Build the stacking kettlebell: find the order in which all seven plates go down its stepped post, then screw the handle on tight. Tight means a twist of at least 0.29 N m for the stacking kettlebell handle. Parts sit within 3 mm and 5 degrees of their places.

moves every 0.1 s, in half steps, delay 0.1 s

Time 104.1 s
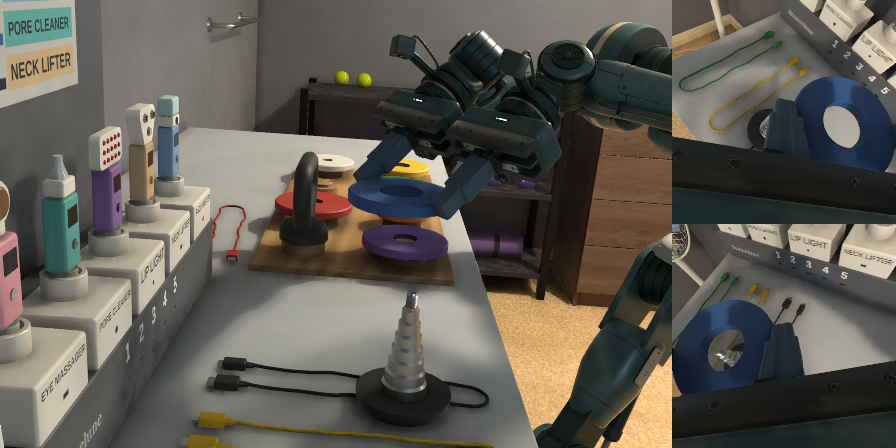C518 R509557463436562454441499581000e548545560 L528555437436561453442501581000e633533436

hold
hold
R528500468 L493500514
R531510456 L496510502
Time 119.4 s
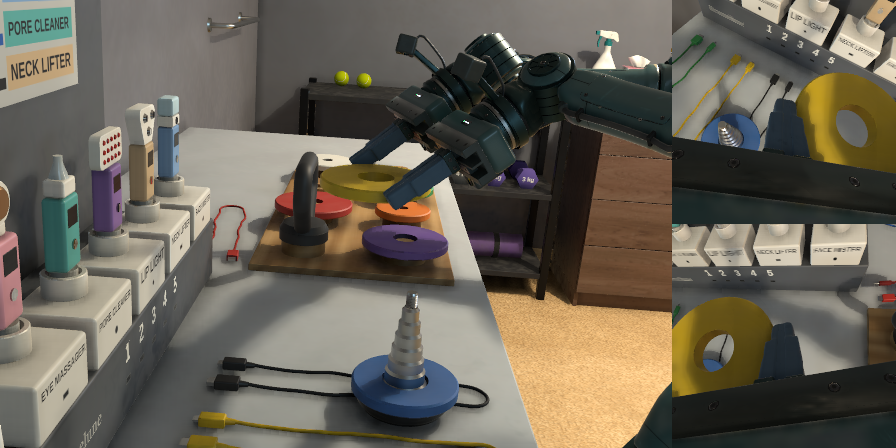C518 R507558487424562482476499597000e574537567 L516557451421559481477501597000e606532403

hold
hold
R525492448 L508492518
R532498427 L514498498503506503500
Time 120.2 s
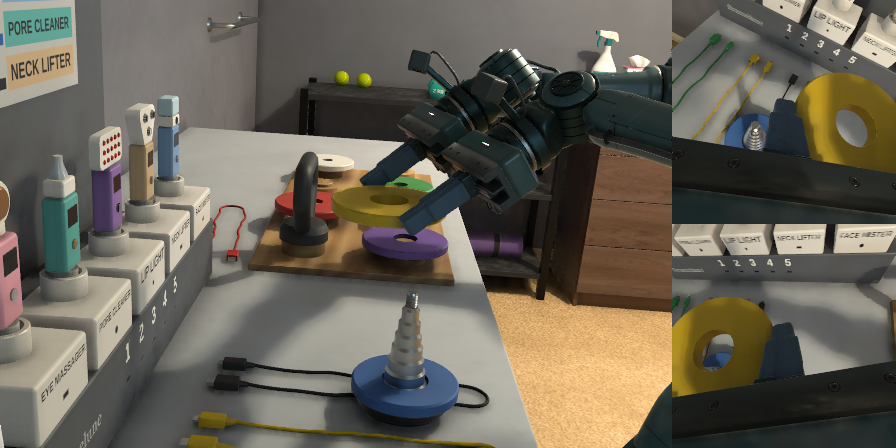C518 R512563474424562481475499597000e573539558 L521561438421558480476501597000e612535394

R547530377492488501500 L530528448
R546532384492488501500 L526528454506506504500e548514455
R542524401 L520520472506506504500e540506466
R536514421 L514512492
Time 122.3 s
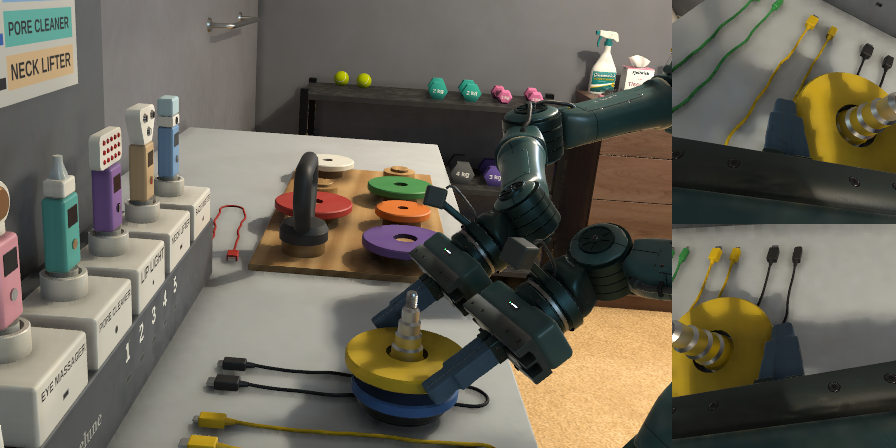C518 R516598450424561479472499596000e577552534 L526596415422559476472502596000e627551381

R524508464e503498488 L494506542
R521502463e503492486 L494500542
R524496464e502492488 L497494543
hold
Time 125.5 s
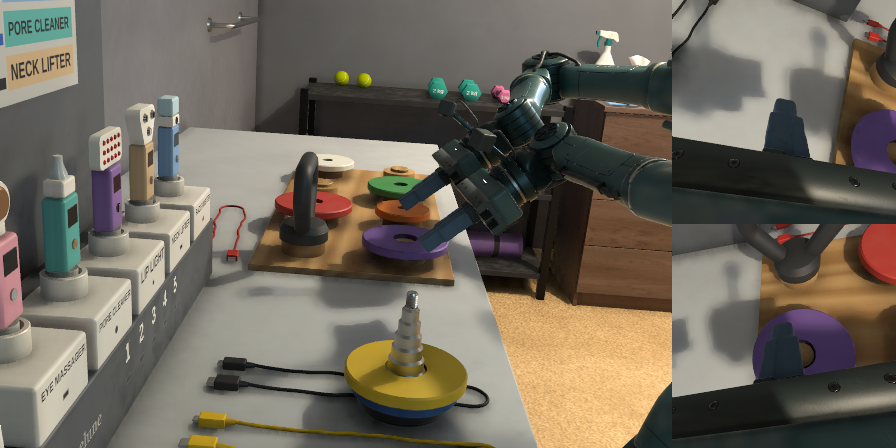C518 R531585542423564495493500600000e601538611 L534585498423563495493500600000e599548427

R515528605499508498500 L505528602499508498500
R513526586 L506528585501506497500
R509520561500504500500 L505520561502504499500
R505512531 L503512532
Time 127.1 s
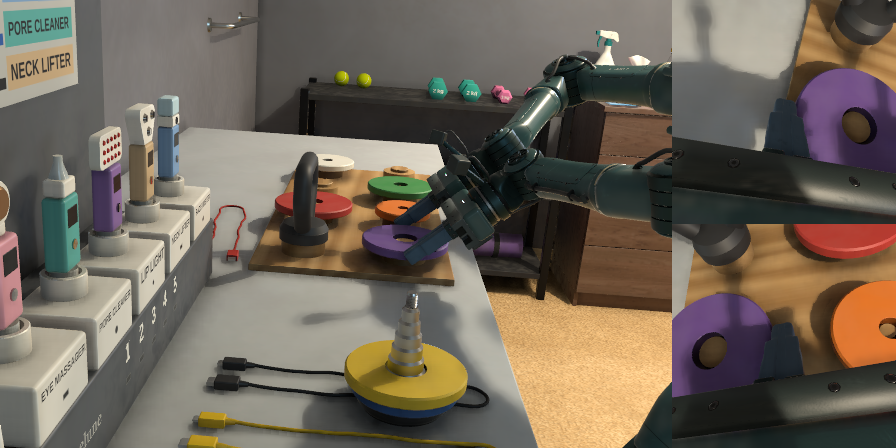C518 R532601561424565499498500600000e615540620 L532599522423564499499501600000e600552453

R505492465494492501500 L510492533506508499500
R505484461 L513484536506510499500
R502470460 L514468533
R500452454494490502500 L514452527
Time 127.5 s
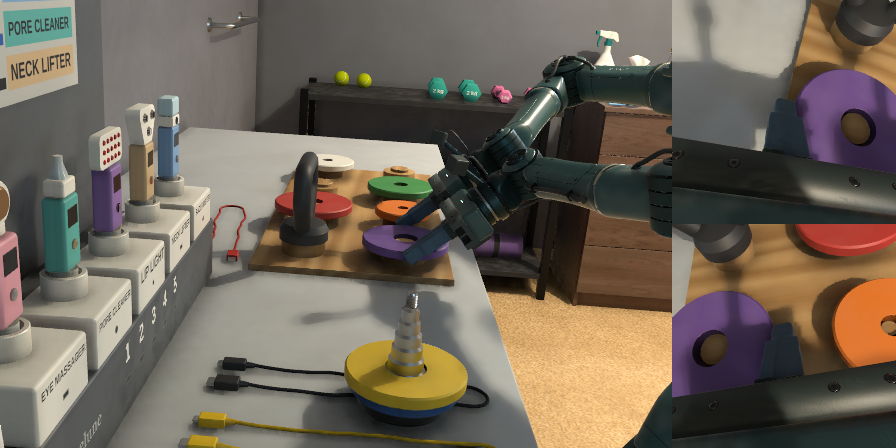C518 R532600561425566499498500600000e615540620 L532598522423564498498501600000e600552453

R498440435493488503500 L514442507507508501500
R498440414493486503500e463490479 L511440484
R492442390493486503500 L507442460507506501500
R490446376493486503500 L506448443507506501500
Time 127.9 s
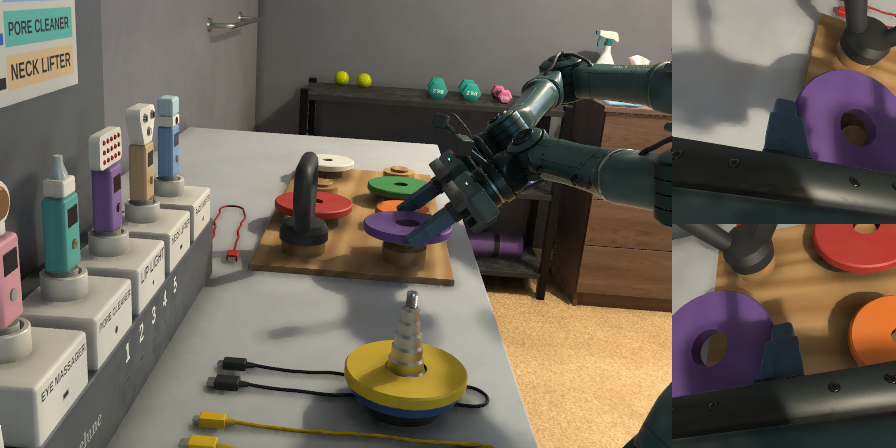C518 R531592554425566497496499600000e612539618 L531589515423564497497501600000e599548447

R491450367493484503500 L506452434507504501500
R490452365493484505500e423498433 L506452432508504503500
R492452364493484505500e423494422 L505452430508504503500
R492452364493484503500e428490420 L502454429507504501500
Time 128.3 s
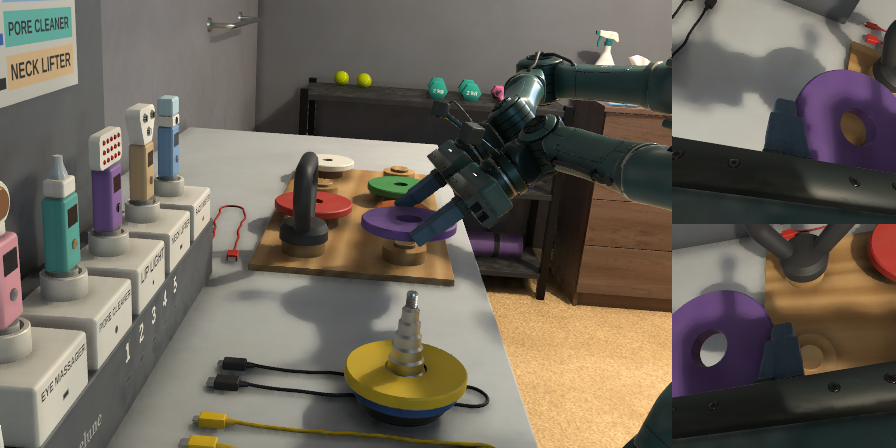C518 R528584533425566494491499600000e597539608 L530582494423564493492501600000e598544429

R493456363493484503500e434492413 L502458429507504501500e519480422
R492456366493486503500e440490411 L501458432506504504500e524478424
R494458365493484503500e447490407 L501458432506504504500e527480427
R496460365493484503500e453490407 L500460430505504502500e530482433
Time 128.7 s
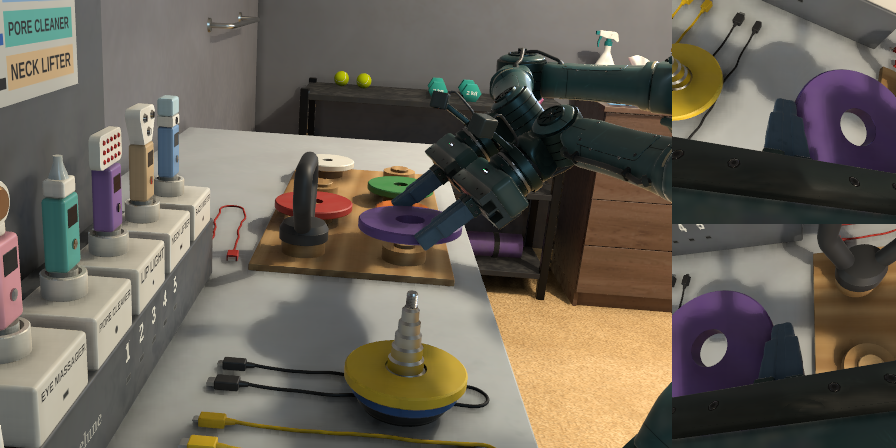C518 R525578511426566490487499599000e584537592 L529576473424564489486501599000e602540412

R497462362493484503500e460490402 L500462430505504502500e534484433
R500462363493484503500e466490401 L500464430508504503500e538484436
R500466363493484503500e473488396 L500468430508504503500
R501468360493484503500 L500470430506504504500
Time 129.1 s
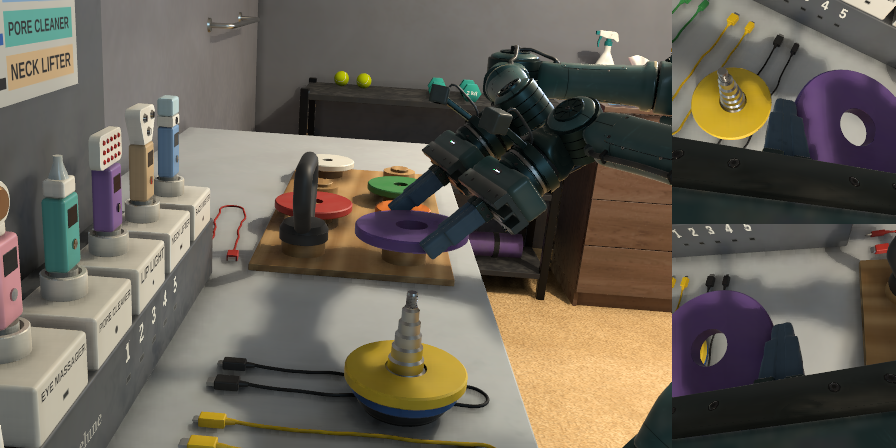C518 R522574489427566486481499598000e576535573 L528571451425564485481501598000e609537397

R501474360493484503500 L499472431506504504500
R503478359491484504500 L497478432506504504500
R506488362491484504500 L497486434506504504500
R508496368492484501500 L499496442506506504500
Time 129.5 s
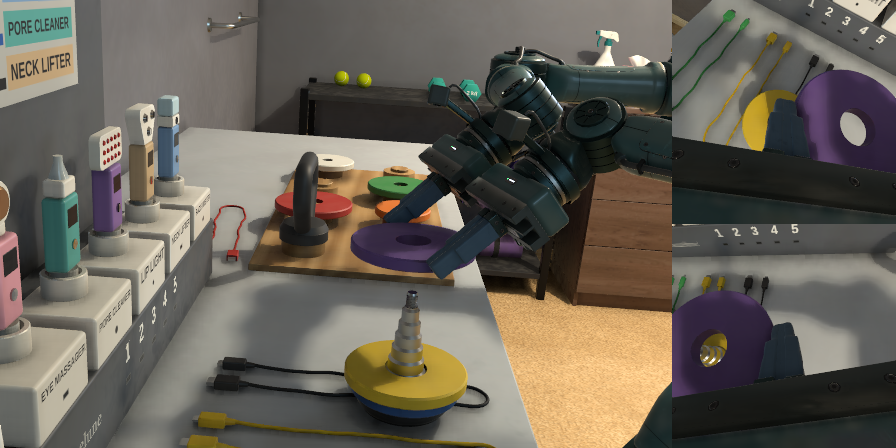C518 R518571467427566483476499597000e573534553 L527569429426564481476501597000e619536386

R512500386492484501500 L499500461506506504500
R516500410 L498500486
R517496438 L498494512
hold
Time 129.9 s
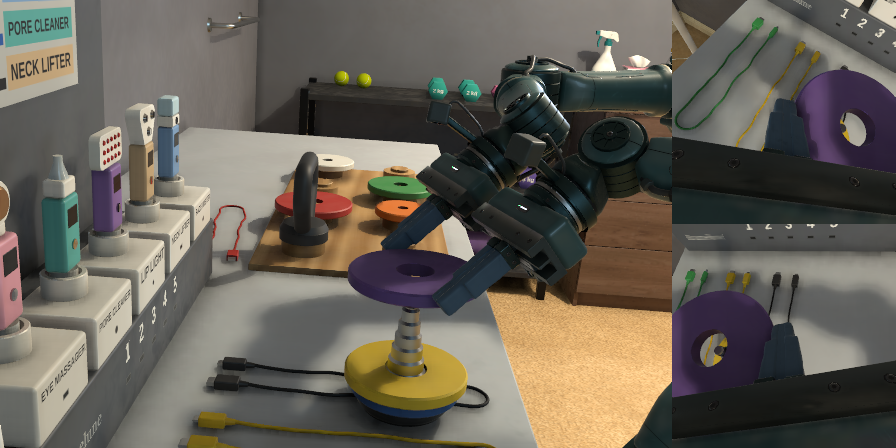C518 R517574452428566480473499596000e574536537 L527572415427564478473501596000e626537379

hold
hold
hold
R517496469494490502500 L496500541509512505500
R517510469497490503500 L494516542510512509500
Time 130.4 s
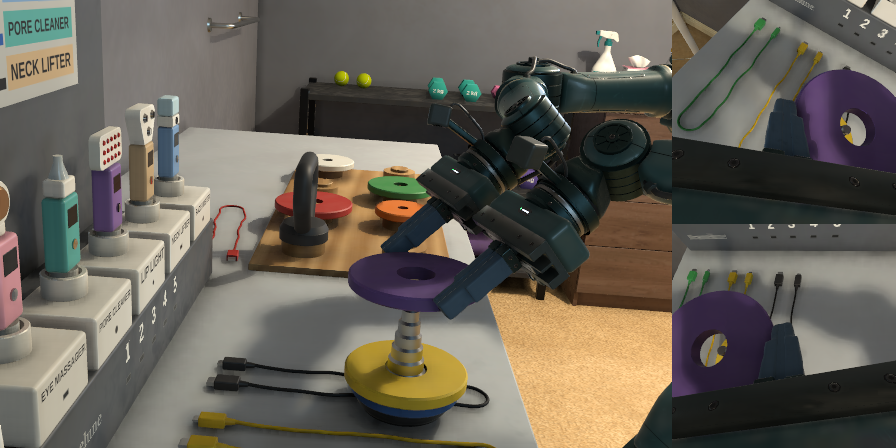C518 R517574452428566480473499596000e574536536 L527572414427564478473501596000e627538379

R516534467 L495538544e499520503
R516552467494492502500 L497550543509512507500e496524506
R518560466 L497558545e498526505
R520554465 L497554543
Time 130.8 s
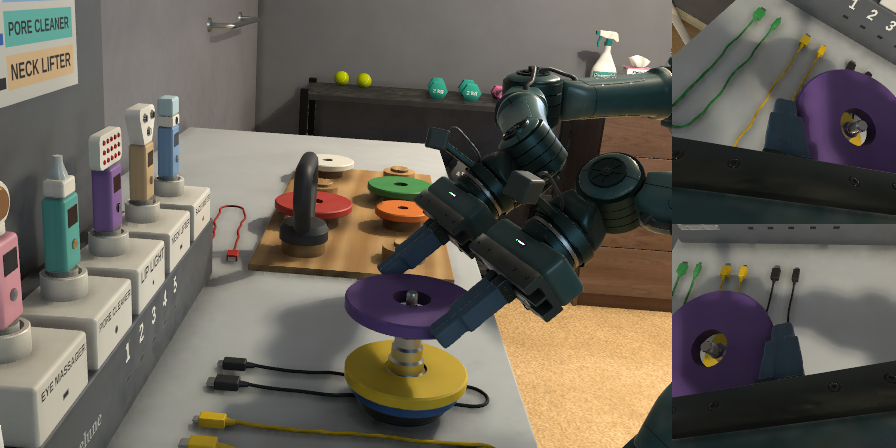C518 R517583452427565481473497596000e575540535 L527581414426563479472499596000e627542379

R520538465492490501500 L497536543
R520526465 L497524545
R518514466 L496512545
R522512464 L496508545
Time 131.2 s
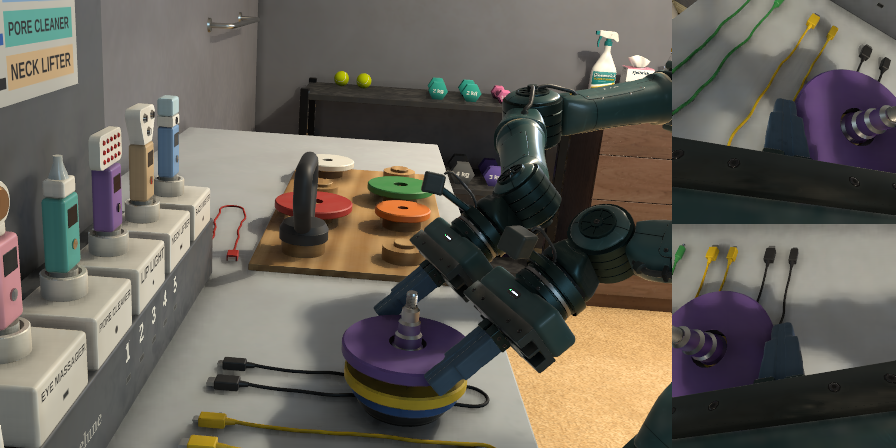C518 R516594452426565481473497596000e576546534 L527593414425563479472498596000e627547380

R522504464 L495500544
R520498465 L496496545
R519496463
hold
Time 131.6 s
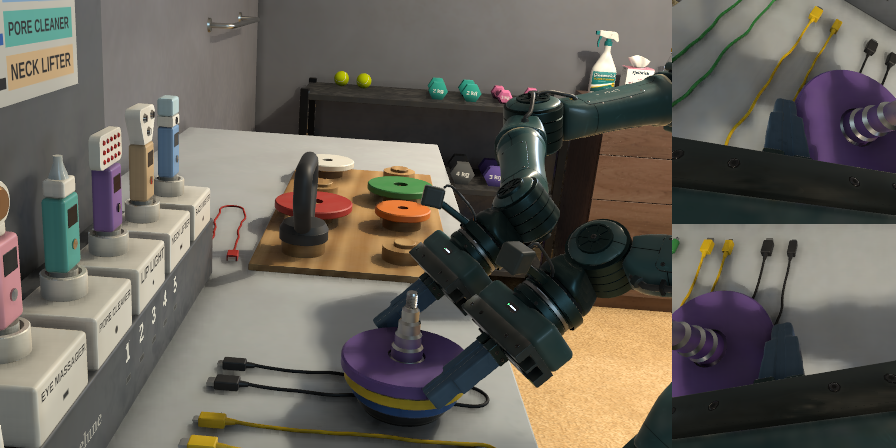C518 R517598452426565481473497596000e576548534 L527596414425563479472498596000e627549380

L496494545
hold
R518496466 L497494543
R516496471 L497496538
R512496477496494500500 L499496529505510502500
R503492492498498501500 L501494513503506501500
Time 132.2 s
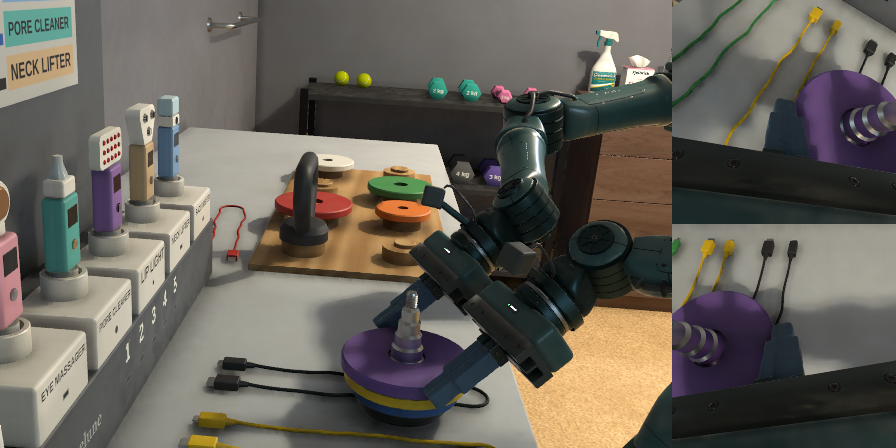C518 R517598452426564481472497596000e576548534 L527596414425563480472498596000e627549380

R496482506500500500500e495486504 L504486498503504501500
R493456514e490472513 L504460489503502501500
R491434519501500502500e489460520 L504432485500500500500
R489418520 L502416495500498500500
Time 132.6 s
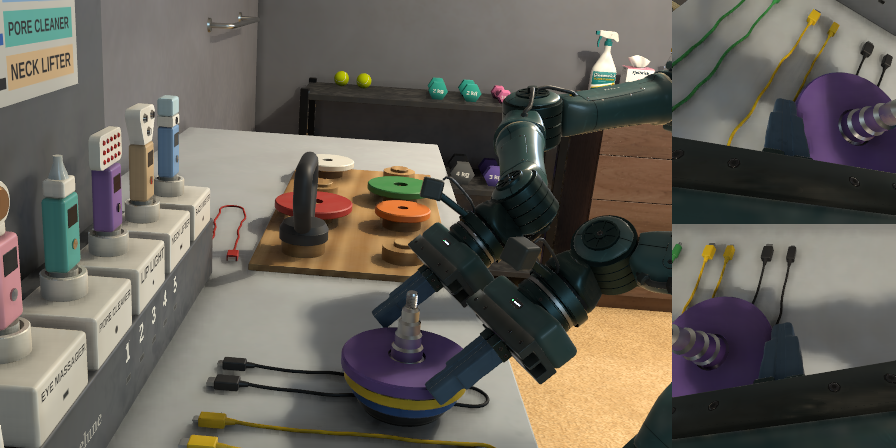C518 R516594453426564481473496596000e576545535 L527592413425563480473497596000e628547379

R485410526500494500500 L499412509500494500500
R475414539497486499500 L498418536500486500500e467464521
R465430554498478501500 L497432564497478499500e443468544
R456448565498472501500 L494448583497472499500e426476567
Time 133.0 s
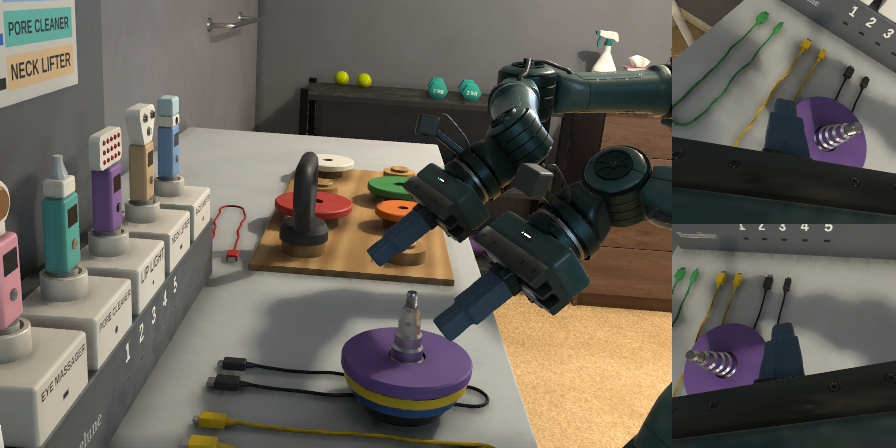C518 R513576459427564478468497595000e573536543 L528575415426563477468497595000e626540379

R451456569498468501500 L494456592498468501500e419480585
R450460572497466499500 L494462598498466501500e419482600
R454466570497466499500 L495468600498468501500e425478609
R454466570498468501500 L494470603500468500500
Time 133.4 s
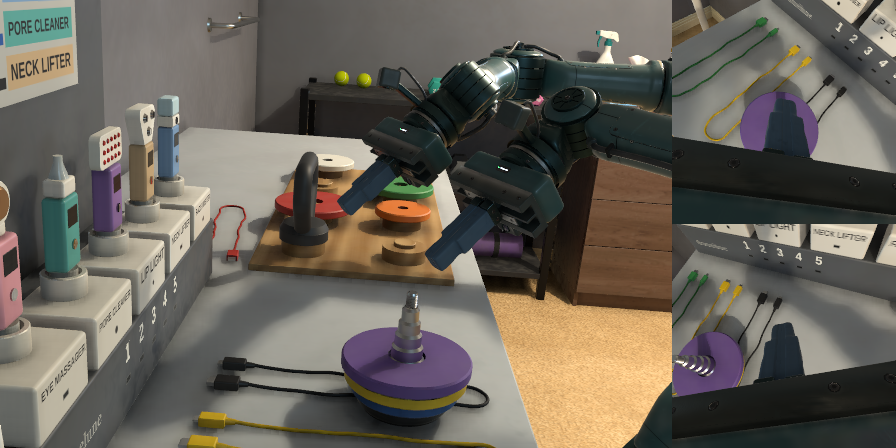C518 R504567473433564461449498586000e573532561 L527566434432562460449499586000e610535396

R459472566498468501500 L493474601499468498500
R460476563498468501500 L493476599497468499500e459442637
R462482562497468499500 L491482595497470499500e475432639
R469486550498474501500 L492482577499476503500e486460619
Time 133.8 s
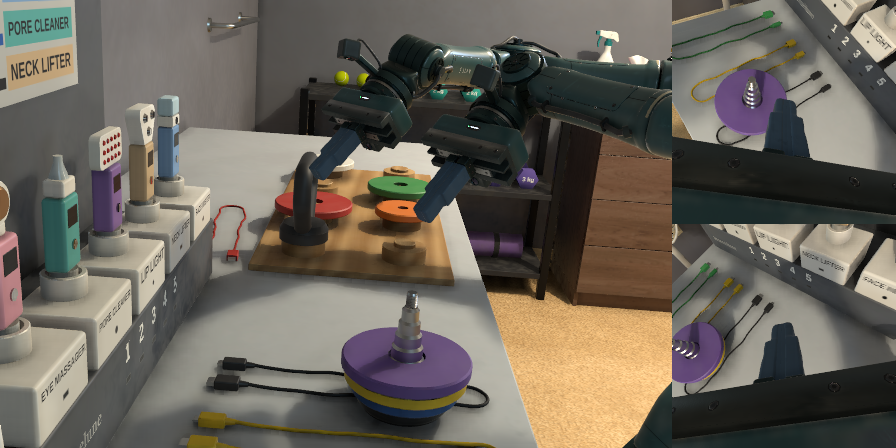C518 R494560487444563446431499572000e576532572 L526560455444563446430500572000e599529422

R482492534498482501500 L496494556500484500500e497492584
R491496515500490500500 L497498529500492500500e499500548
R498500505500496500500
hold
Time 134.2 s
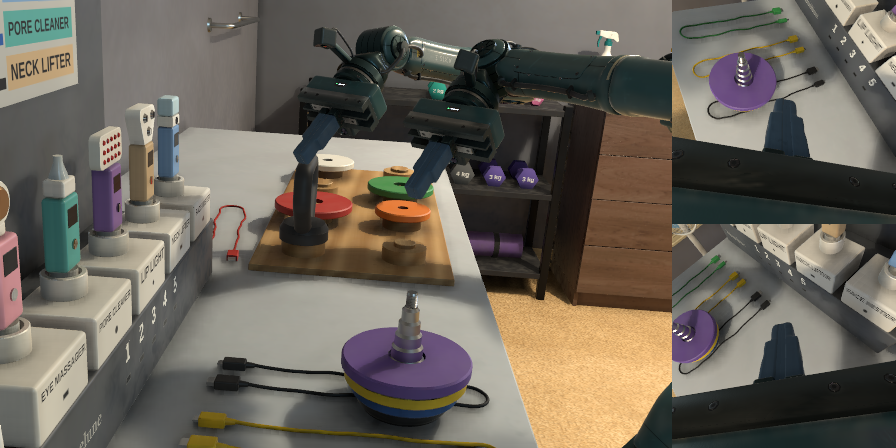C518 R490558495452562438421500562000e576534574 L525558468452562438421500562000e598523442

hold
L500500500 B500499499
B503496492
B507490479
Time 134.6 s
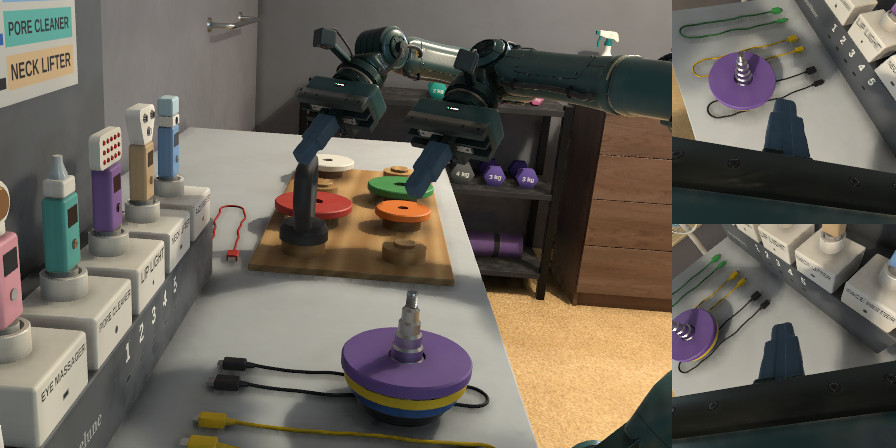C518 R490558495452562438421500562000e576535574 L525558468451562438421500562000e598523442

B511482463
R497502503 B515475448
B518469438
B520465431
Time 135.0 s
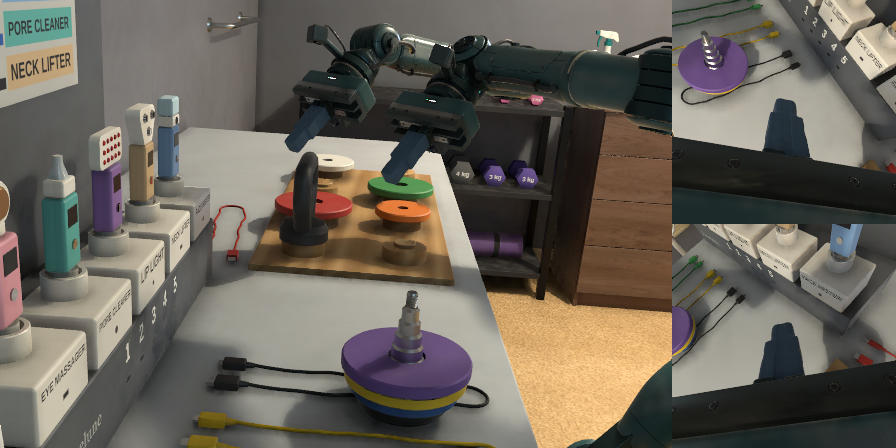C518 R485558518446562443428500569000e578535588 L518558488446562443428500569000e587523455

B521463427
B520464427
B519467432
B517471441
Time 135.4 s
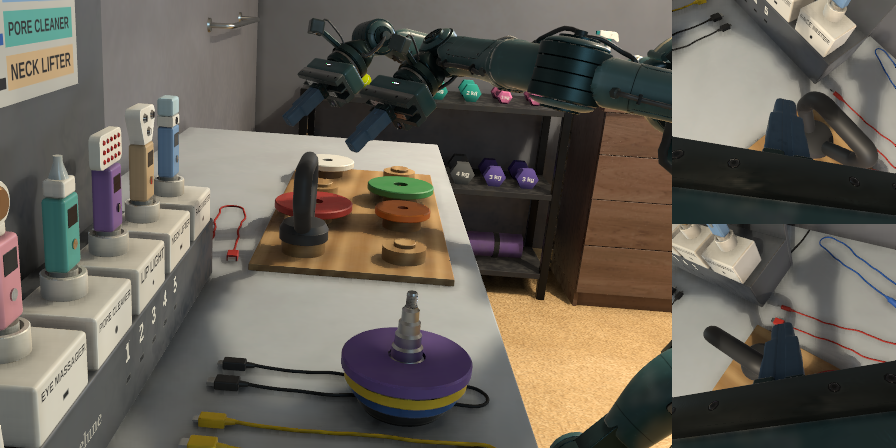C518 R482558570435562455443500582000e588535619 L508558534435562455443500582000e569523487

B514476452
B510483466
B505491481
hold
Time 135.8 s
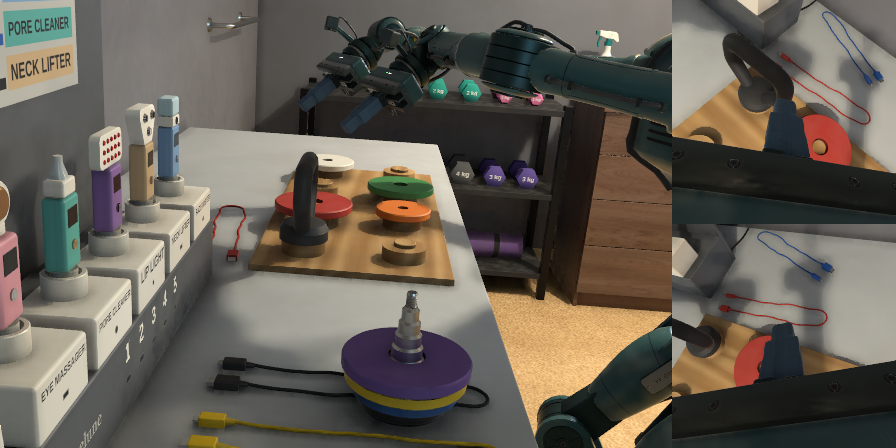C518 R487559607430562465456500590000e599535640 L507558567429562465456500590000e561523512

hold
hold
hold
hold
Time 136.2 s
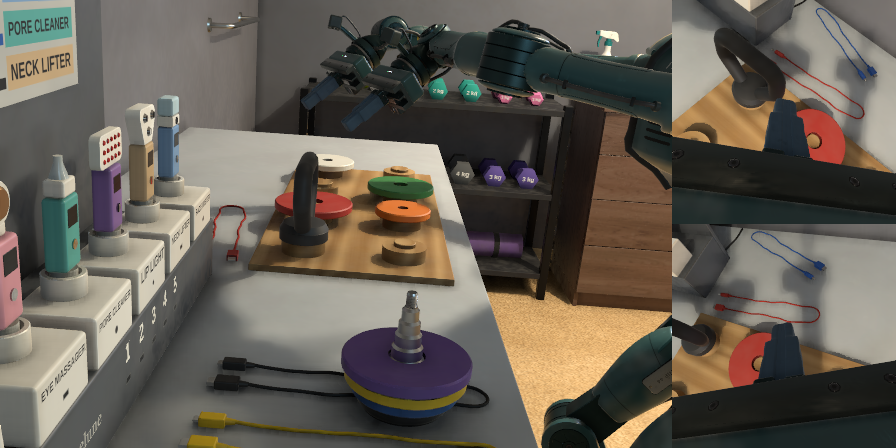C518 R488558608429562466457500590000e600535641 L507558568429562466457500590000e561523513

R497518499 L497516499
R495538498 L497536499
R493564499 L494560501
R490578498 L492576501
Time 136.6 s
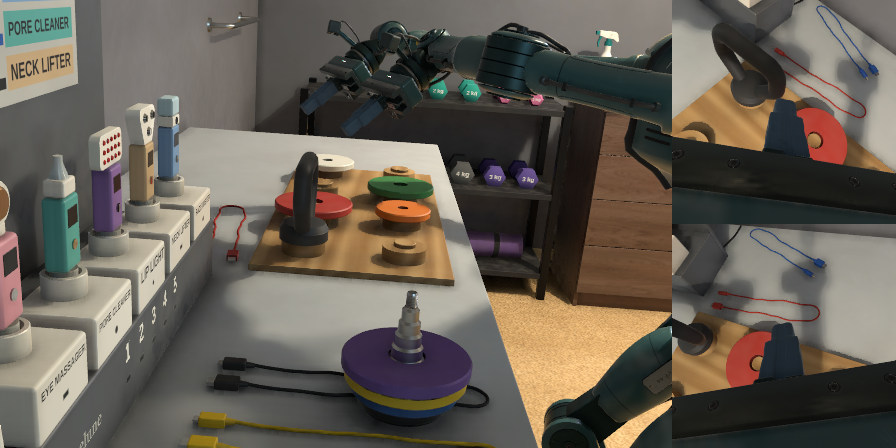C518 R487562608429562466457500590000e599536641 L507561568429562466457500590000e560525513

R490588498 L491586499
R488592498500498500500 L493588499499498503500
R488590497 L493586499
R489590496 L494586501
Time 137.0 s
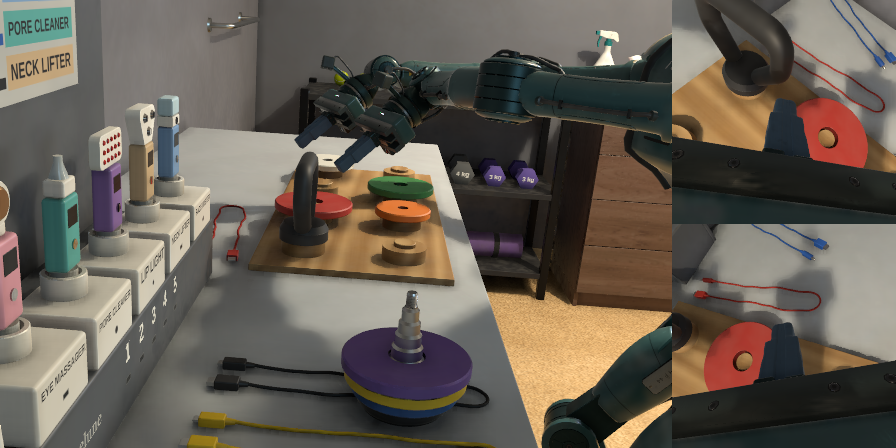C518 R485579608429562465456500590000e598545638 L505578568429561465456500590000e561534515

R492582497 L491578499
R495570498499500503500 L494568501
R498550496 L497550503
R501534493500500500500 L498534505
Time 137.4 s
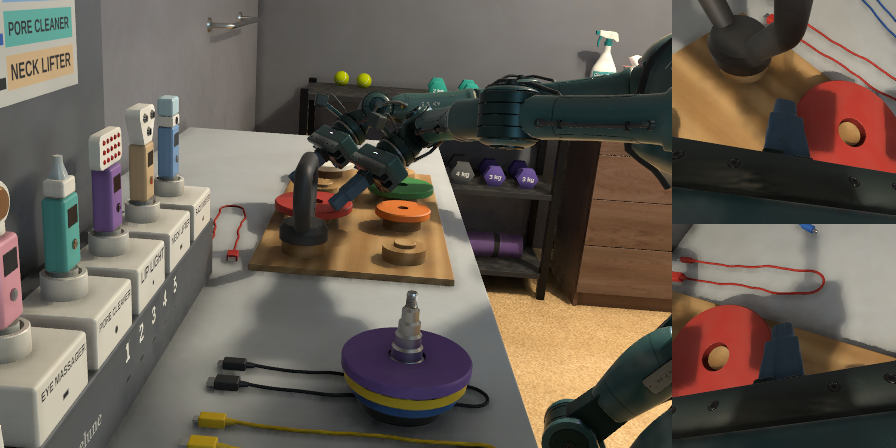C518 R484596607429561465455500590000e597554633 L503594569429561465456500590000e563544518

R505520482499498498500 L497514514503502501500
R508510473498496496500 L496504517503504501500
R507504471497496497500 L497496519503506501500
R508500464497494497500 L497490523
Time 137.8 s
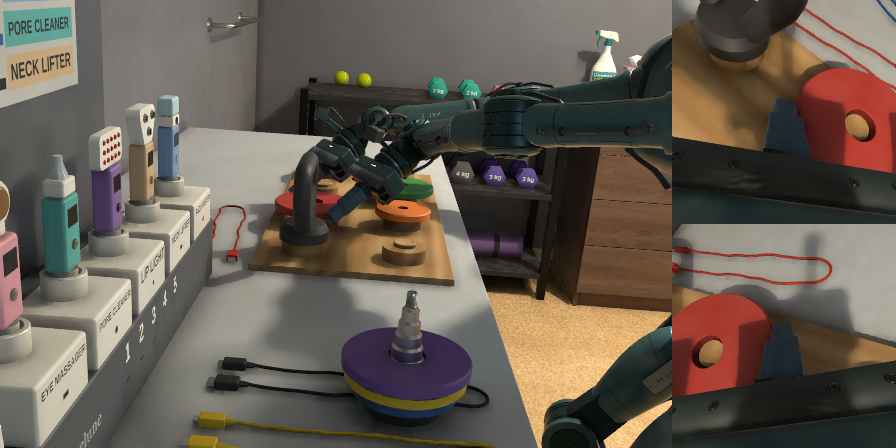C518 R484601606430562464455501589000e597556632 L503599570428561465456499590000e565547520

R508488462 L500478524505508502500
R506472463 L498464525
R498446464496496500500 L490442528505512502500
R490424467496500500500 L480424528503516503500
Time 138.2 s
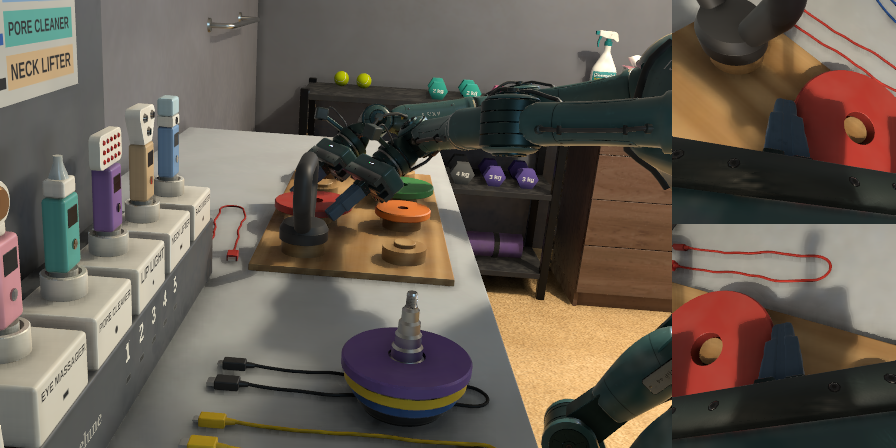C518 R485601606430563465455500589000e597555633 L502597570429561465456500590000e565545520

R487410471494508501500 L471408530506522504500
R493398473494514501500 L470398531506528504500
R509384475494520502500 L480388530506536504500
R529382470494522502500 L495386528506538504500
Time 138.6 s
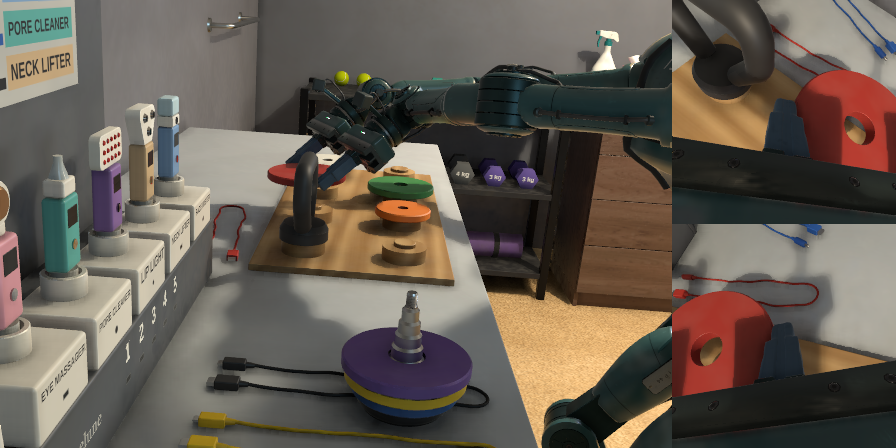C518 R482585608428563471463501593000e596546635 L496582571427561471463501593000e562537516

R540384466493522505500 L507388525506540504500
R543392464493522505500 L511396526506540504500
R534412463493518503500 L510416528508538503500
R524434464494512502500 L509438531507532501500
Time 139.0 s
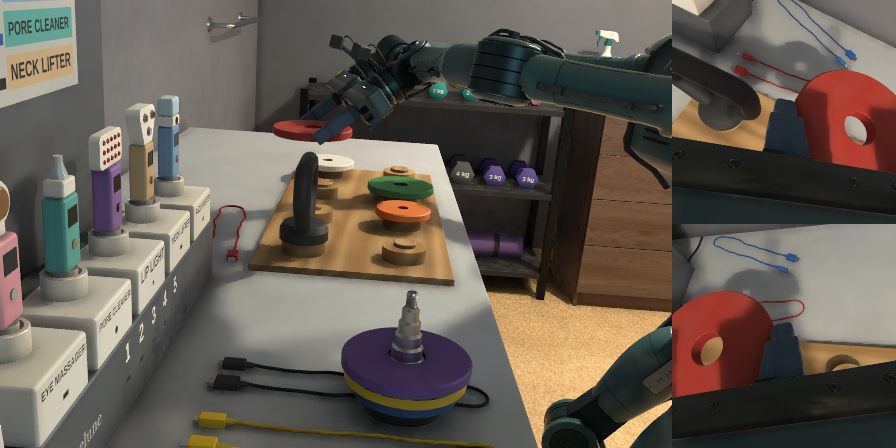C518 R488565609423562486482500598000e601533643 L495562570422561486483501598000e557525505

R512460462494504502500 L509464531
L512478532
R501484462493494505500
hold
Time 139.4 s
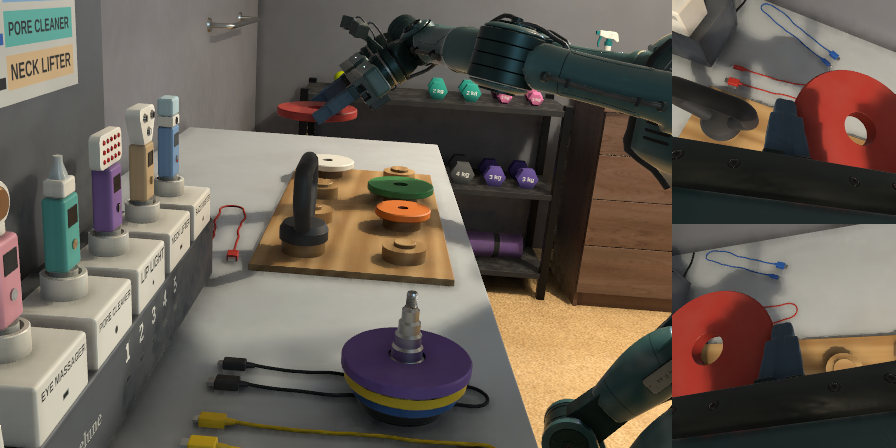C518 R491558610422563494492500600000e603529644 L494556570422562493492501600000e556521500

hold
B499500501
B498501507
B496502517
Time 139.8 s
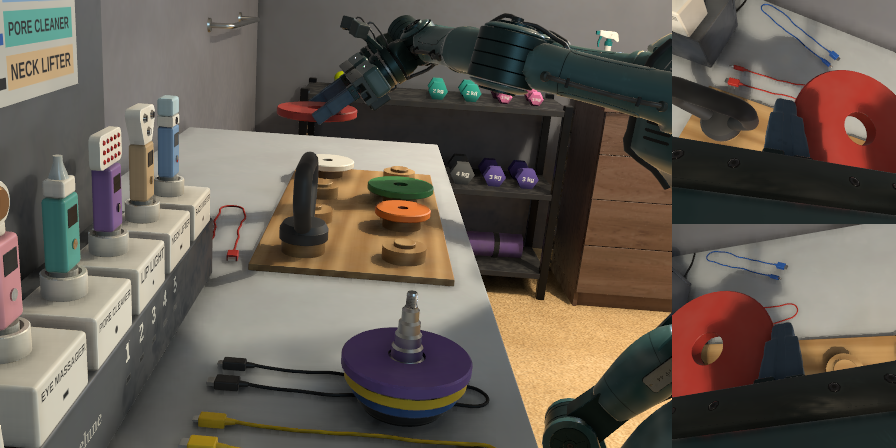C518 R491558609422562493491500600000e603530644 L494556570421562493492501600000e556521500

B492504530
B488505543
B485506554
B483507562
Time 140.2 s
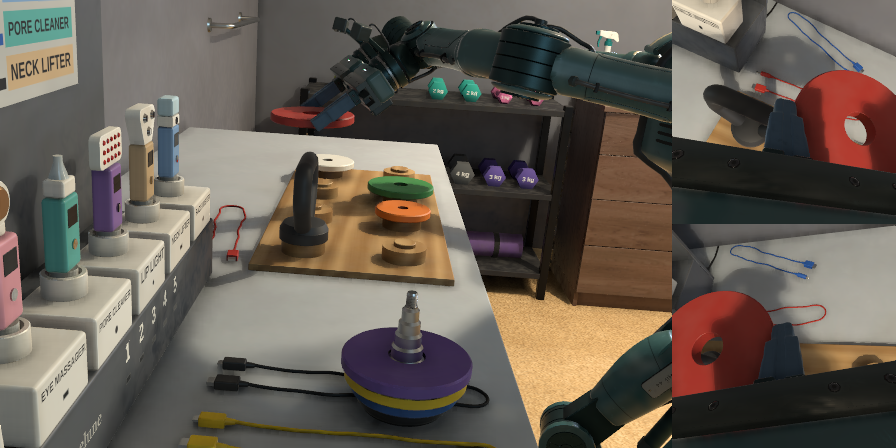C518 R487558591423562485482500598000e597530637 L494556552423562485482501598000e561521491

L511488530506512504500 B482508569
B480508575
L509486531 B479509580
B478509581
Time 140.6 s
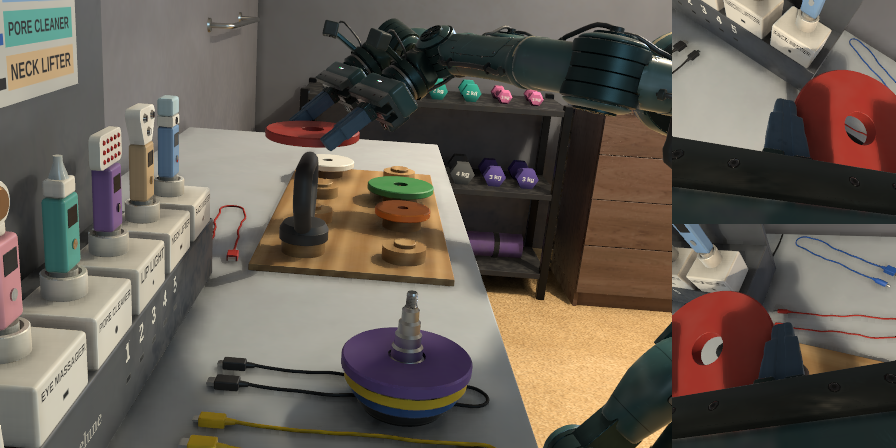C518 R485558550428562470462500592000e583530619 L500556513427561470463500593000e577521468

B478509580
B479508576
B481507570
B483506563
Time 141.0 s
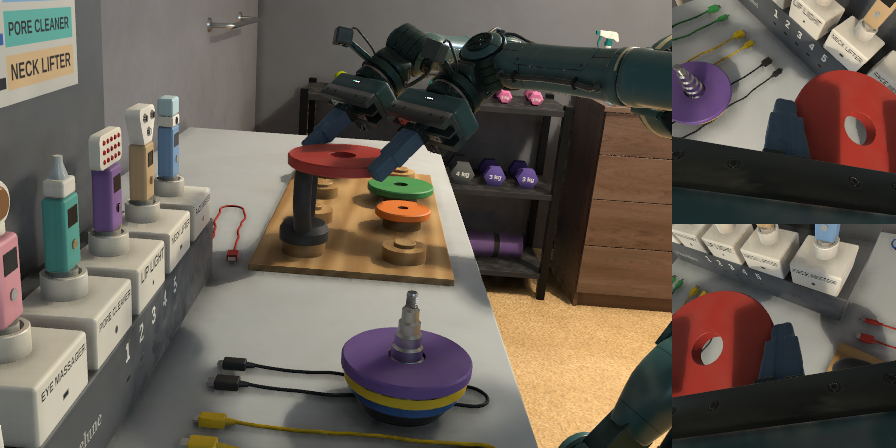C518 R493558506436562455442500581000e573530595 L516556473436561454442500582000e602521446

R521484469 B485506555
B488505545
B491504533
B495503521
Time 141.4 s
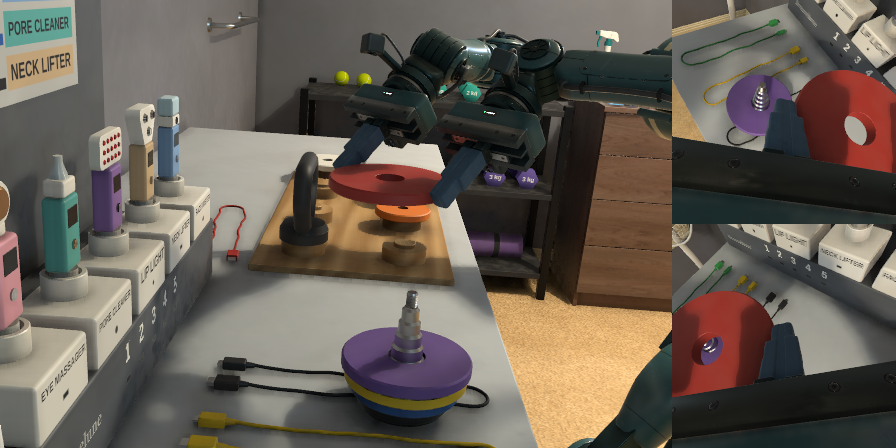C518 R504558478444562446430500572000e569530577 L531556449443561445431500572000e621521435

hold
hold
hold
hold
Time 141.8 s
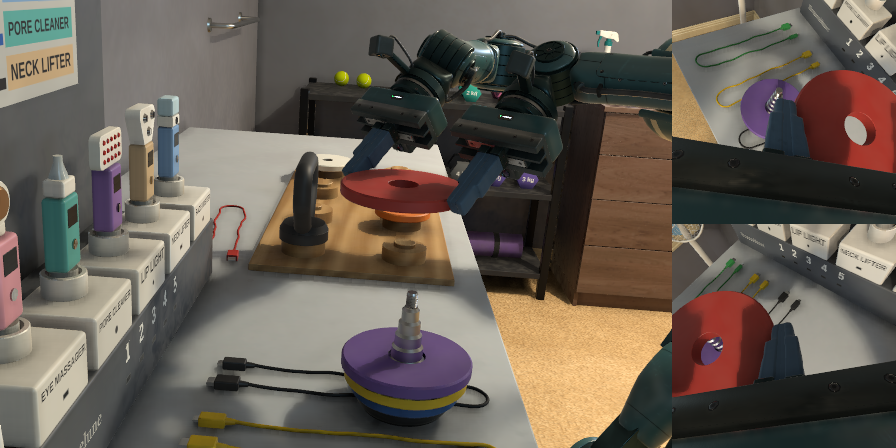C518 R506558474445562444429500570000e568530572 L534556446445561444429501571000e626521433

hold
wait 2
R528484468 L491488530
R531488461493496499500 L491492519505514507500
R534496448493500499500 L491500504505518507500
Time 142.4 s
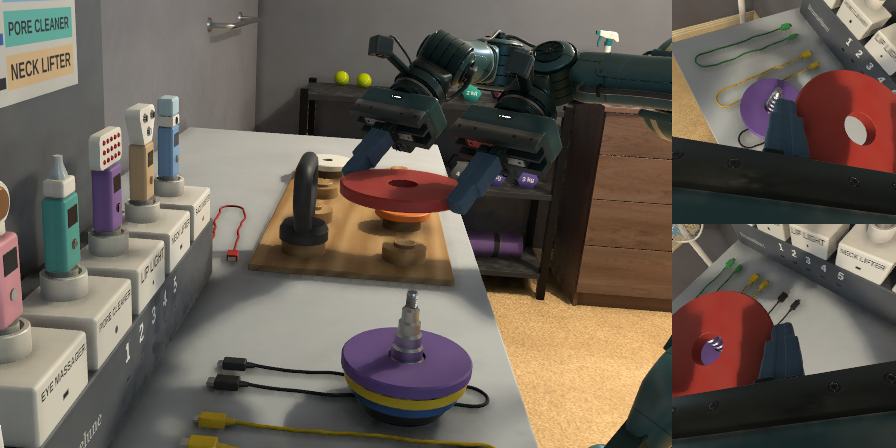C518 R506558474445562444429500570000e568530573 L534556446444561444429501571000e626521433

R540506431493504499500 L489510485504524505500
R542514416493508499500 L490518472502528506500
R545520409491510499500 L489524465505530507500
R548524405491510499500 L489526464505532507500
